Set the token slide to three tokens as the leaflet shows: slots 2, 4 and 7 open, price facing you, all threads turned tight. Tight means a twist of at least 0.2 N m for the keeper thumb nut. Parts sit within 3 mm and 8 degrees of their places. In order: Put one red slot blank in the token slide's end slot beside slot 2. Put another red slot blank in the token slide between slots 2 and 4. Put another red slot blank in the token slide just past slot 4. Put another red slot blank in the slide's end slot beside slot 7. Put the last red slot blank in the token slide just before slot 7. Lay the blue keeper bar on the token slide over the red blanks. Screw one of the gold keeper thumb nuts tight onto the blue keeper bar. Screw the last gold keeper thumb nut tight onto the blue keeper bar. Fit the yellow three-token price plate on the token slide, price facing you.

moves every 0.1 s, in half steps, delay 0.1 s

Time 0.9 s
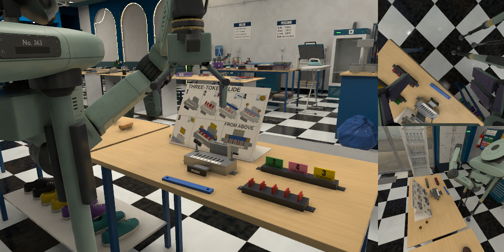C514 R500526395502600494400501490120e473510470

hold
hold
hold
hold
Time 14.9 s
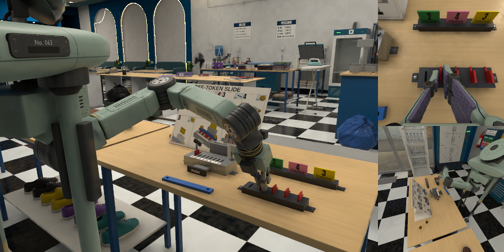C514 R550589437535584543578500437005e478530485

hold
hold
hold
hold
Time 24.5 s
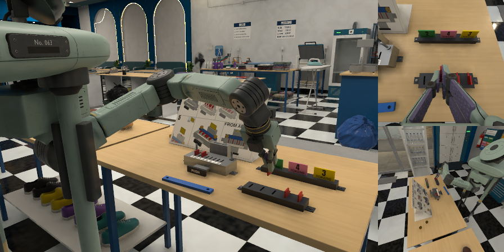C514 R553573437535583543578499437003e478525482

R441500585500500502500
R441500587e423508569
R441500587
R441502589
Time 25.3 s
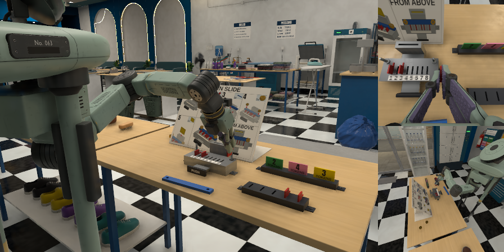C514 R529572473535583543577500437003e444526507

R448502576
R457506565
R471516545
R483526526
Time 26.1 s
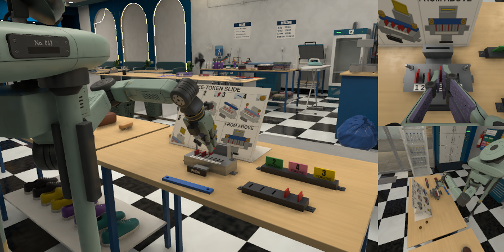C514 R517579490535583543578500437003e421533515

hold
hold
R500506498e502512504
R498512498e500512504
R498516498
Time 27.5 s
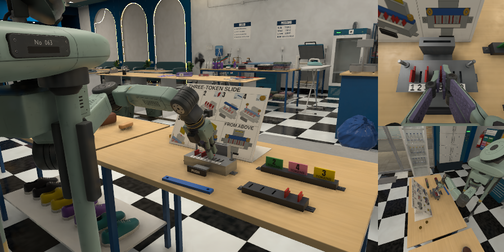C514 R516585490535583543577500437003e422536516

hold
hold
hold
hold
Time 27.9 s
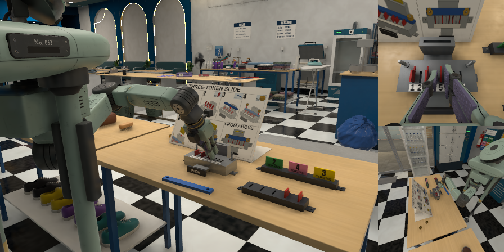C514 R516585490535583543577500437013e422536516

R500486500
R502470498
R514460482
R528462463
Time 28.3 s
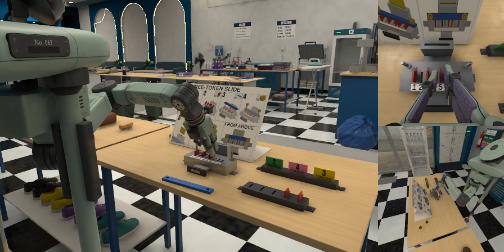C514 R517581489535583543578500437013e422535516

R548474437
R560490419
R569498408
R569500406
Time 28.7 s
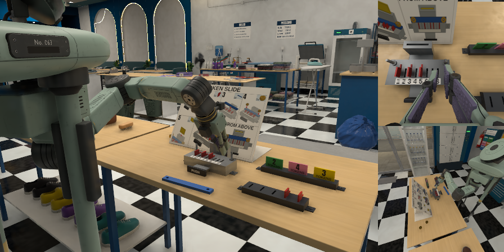C514 R527576475535584543578500437013e436530511

R567500408
R569500406
R569500406
R569500408500500498503e591502430
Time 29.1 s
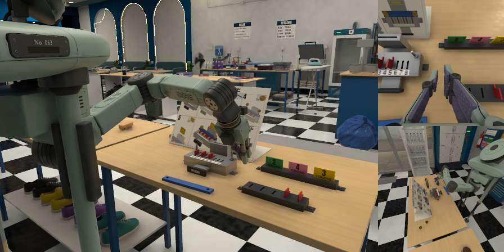C514 R541576456534584543578501437013e459527500

R569500406e589506424
R567502408e580506421
R563502413e570506422
R558504423
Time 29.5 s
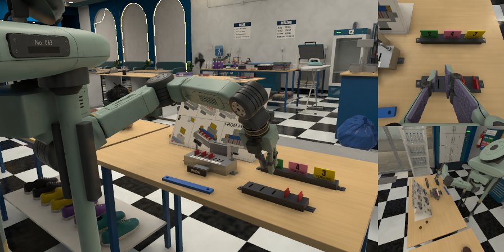C514 R555576437534583543578501437016e478527484

R544514443
R527524467502502498500
R512532485
R505532493
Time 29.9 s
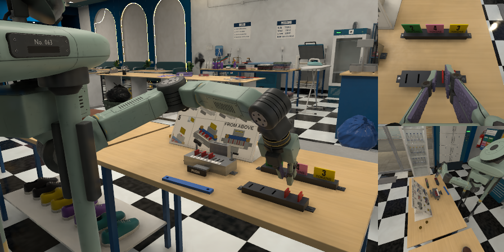C514 R563580426535583544578501437016e487529472

R502522498
hold
hold
hold
R500510502
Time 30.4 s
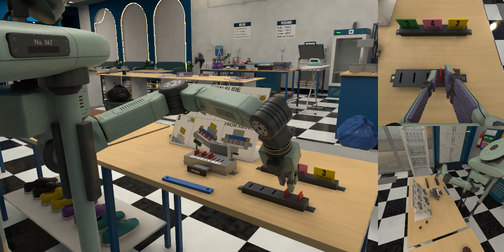C514 R564584426535583544577500437016e488531471

R500520502
R500526502
R500524500
R500516500
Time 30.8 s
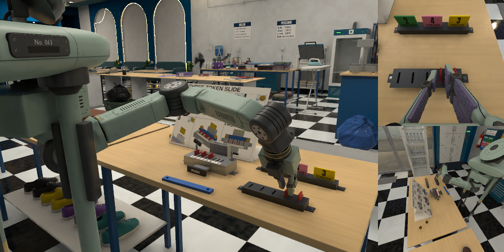C514 R564587426535583543578500437016e489533472

hold
hold
R500500500500500500484
hold
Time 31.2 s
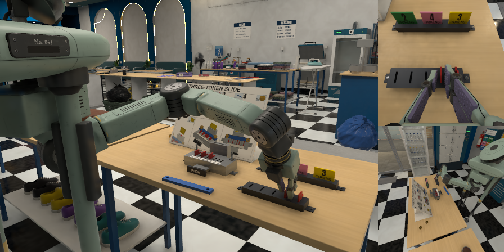C514 R564589426535583543577500437016e489534472

hold
hold
hold
hold
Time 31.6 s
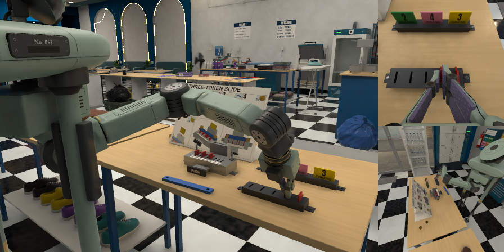C514 R564589426535583544577500437003e489534472

hold
hold
hold
hold
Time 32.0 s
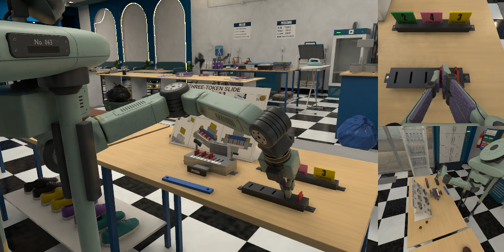C514 R564589426535583543577500437003e489534472

R500486500
R500470500
R498444502
R495426509
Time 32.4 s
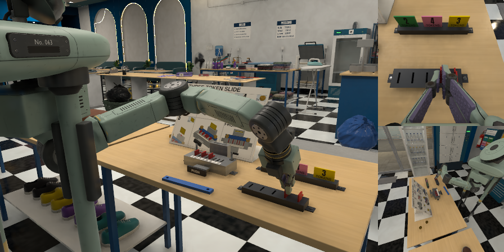C514 R564585426535583543577500437003e489532472

R481432526
R467456548
R451478574
R443492588
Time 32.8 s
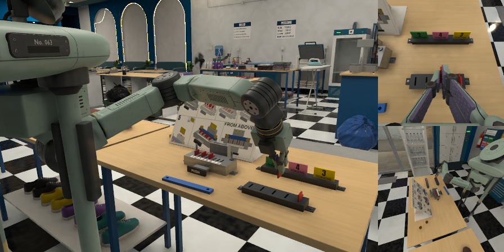C514 R559573433536583543577500437003e483526476

R438500595
R437502593
R438502595e417510573
R438500595
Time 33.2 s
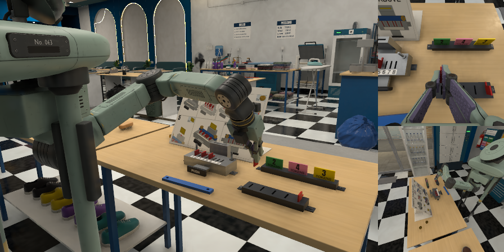C514 R546572452536583543577500437003e468525493

R438500595498498502500
R435500593
R441502587
R448506578
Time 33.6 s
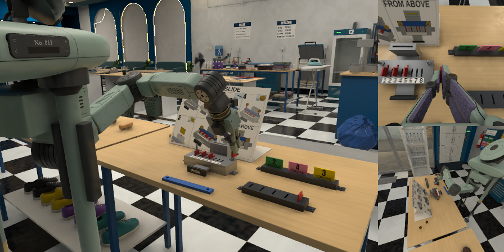C514 R533572472535583543578500437003e448527506

R464516556
R478526535
R490532517
R497530506
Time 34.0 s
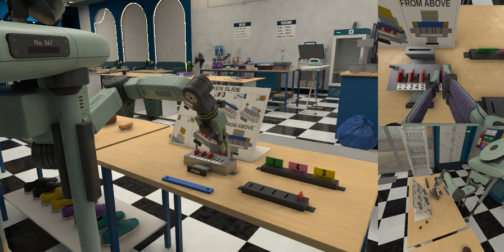C514 R526576482535583543578500437003e435530512

R500518500
hold
hold
R500500500
R500502500
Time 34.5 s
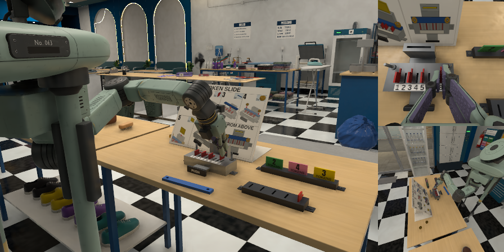C514 R526579482535583543578500437003e434532513

R500506500
R500512500
R500514500
R500516500
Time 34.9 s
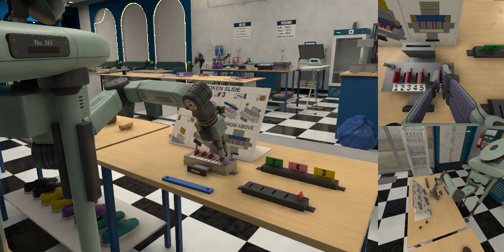C514 R526581482535583543578500437003e434533513

R500518500
R500518500
R500512500
hold
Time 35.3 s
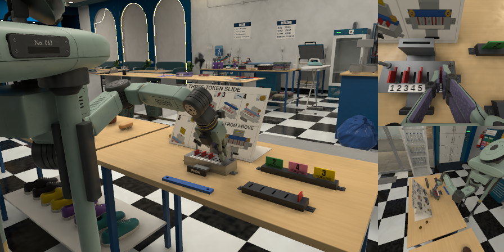C514 R526584482535583543578500437003e435534513

hold
hold
R500500500500500500510
R500500500500500500507
hold
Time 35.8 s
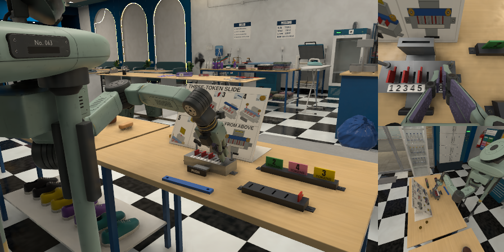C514 R526585482535583543578500437007e435534513

hold
hold
hold
hold
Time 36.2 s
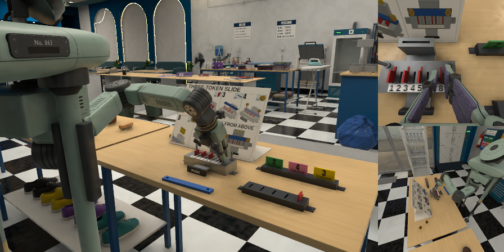C514 R526585482535583543578500437013e435534513

hold
R500486500
R502472496
R512460485498500500500
R525460467494500505500
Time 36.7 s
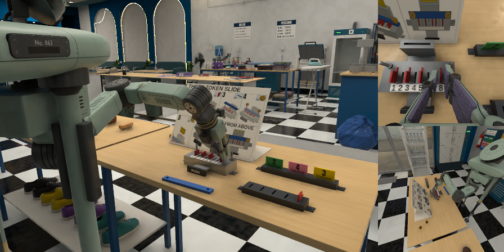C514 R526582482535583543578500437013e435533513

R544472443489500509500
R558490421485500514500
R565500413483500514500
R565500413483500514500
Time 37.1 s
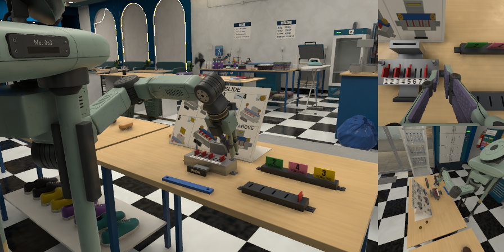C514 R534576471530588537578500437013e448530507

R567500408481500514500e597512444
R565502411483500512500e592516440
R567502408483502512500
R567500410483502512503
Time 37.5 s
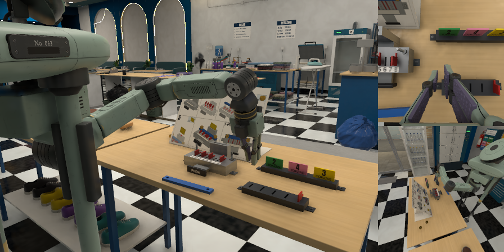C514 R548576453520595525578500437013e468532496

R567500410481500514500
R565500413483500512500
R563502415483500512500
R556504424485500510500
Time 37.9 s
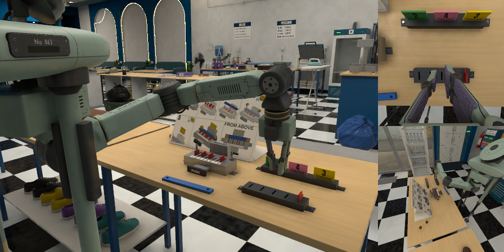C514 R562576434510599513578501437016e485534479

R542512443487500509500
R525520467489500507500
R513528487490500505500
R505530493492500503500
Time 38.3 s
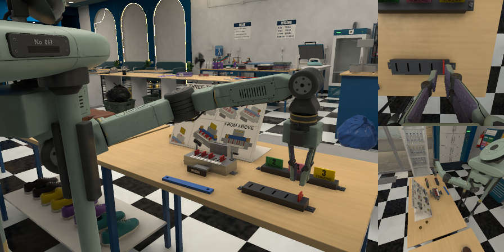C514 R570578422502600505578501437016e494537465

R502520498
R500506500498500500500
hold
hold
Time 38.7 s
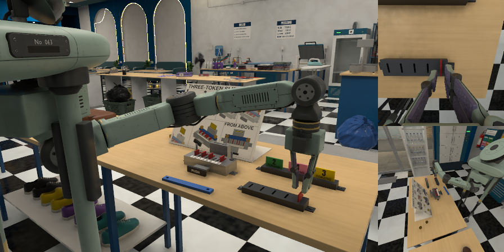C514 R571583421500600500578500437016e494539464

R500512500
R500522500
R500528500
R500524500
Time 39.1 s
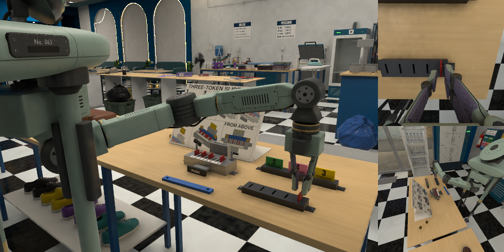C514 R571584421500600500578500437016e494541465

R500514500
hold
hold
R500500500500500500484
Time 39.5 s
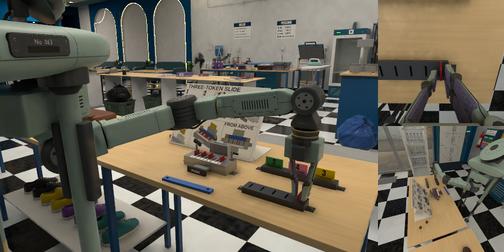C514 R571588421500600500578500437016e494542466

hold
hold
hold
hold
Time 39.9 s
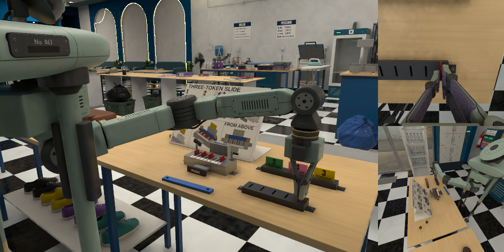C514 R571588421500600500578500437004e494542466

hold
hold
hold
hold
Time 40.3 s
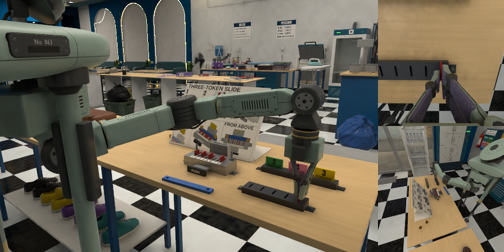C514 R571588421500600500578500437003e494542466

hold
R500488500
R500472500
R500446502
R497428506
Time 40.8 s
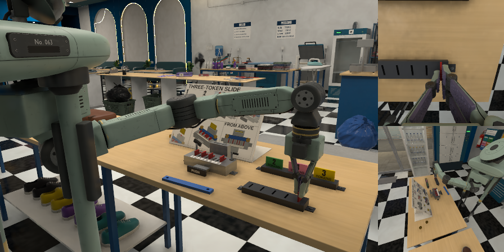C514 R571586421500600500578500437003e494541465

R484434520
R470450537
R454474561
R442490579e444480582
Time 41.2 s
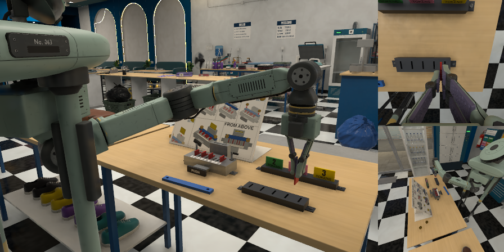C514 R568573425501600500578500437003e491534467

R435500587
R433502588
R435502585
R435502585
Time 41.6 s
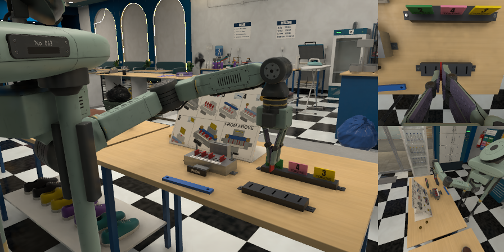C514 R555572442501600500578499437003e479532485

R435500587
R433500590
R433500588e417494555
R435500585e414480545
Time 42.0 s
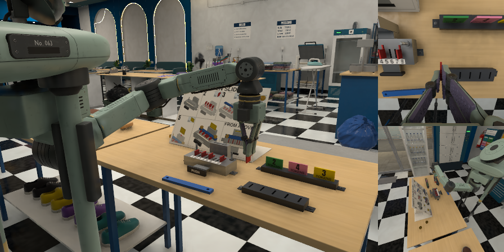C514 R542572460501600500578499437003e463532499

R437500585
R437500585
R440502579
R450506564
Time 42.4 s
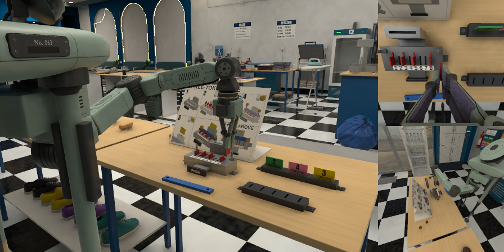C514 R528572477501600500578500437003e445530508

R468516544
R483526526
R491530511
R496530504
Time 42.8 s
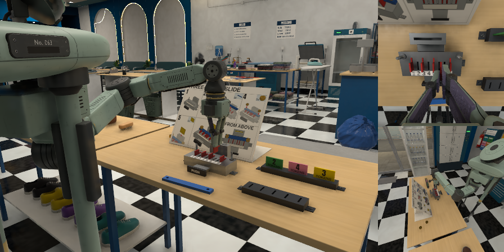C514 R521575487500600500578500437003e436533512

R500518500
hold
R500500500
hold
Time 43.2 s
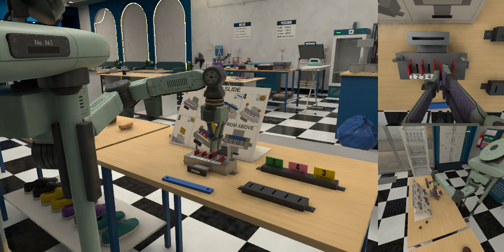C514 R520579488500600500578500437003e435535513

hold
R500504500
R500510498
R500512500
R500512500
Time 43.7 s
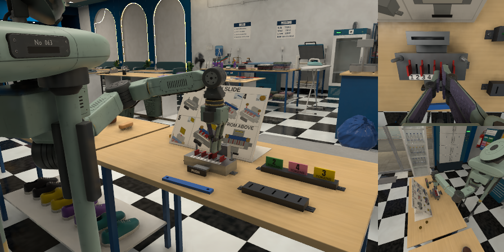C514 R520580488500600500578500437003e435535513

R498512500
R498512500
R500508500
hold
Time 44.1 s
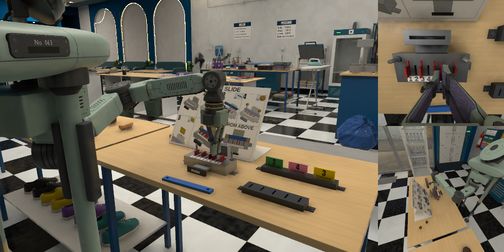C514 R520582488500600500578500437003e435536514

hold
hold
R500498500500500500510
hold
R500498500500500500507
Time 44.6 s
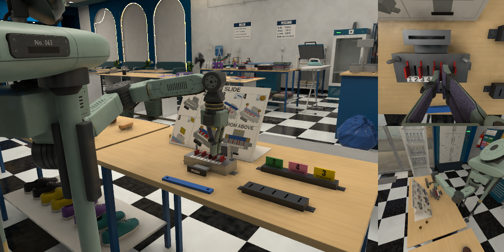C514 R520583488500600500578500437003e435536514

R500498500
hold
R500498500
hold
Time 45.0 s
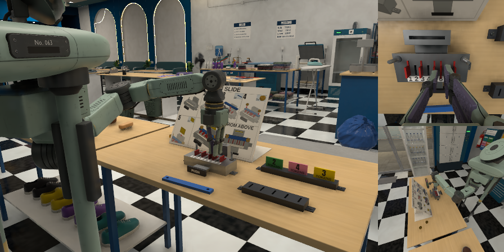C514 R520582488500600500578500437013e435536514

hold
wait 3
R500488498
R498476496500502500503
R491470489500512500500
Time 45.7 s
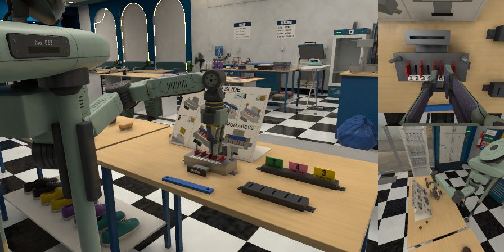C514 R520580488500600500578500437013e435536514

R486476481500522500505
R483484474500530500500
R479492470500536500503
R477498468500538500500e488494501
